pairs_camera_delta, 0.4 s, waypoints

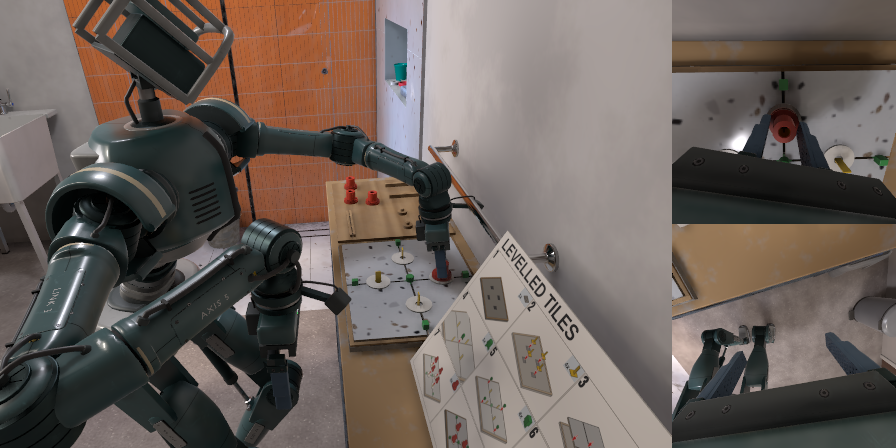R -72 213 697, 4 88 46, 1 46 -89, 110. L 235 95 1050, 19 88 43, -19 46 -87, 37. Base. Camera 635, -5 -89 -46

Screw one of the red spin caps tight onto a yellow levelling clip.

R: position x=+0 y=+0 z=+0 | L: position x=+0 y=+0 z=+1 rotation rx=-2.2 ry=-38.5 rz=-20.0 | base forward=+0 left=+0 turn_left=+0.0
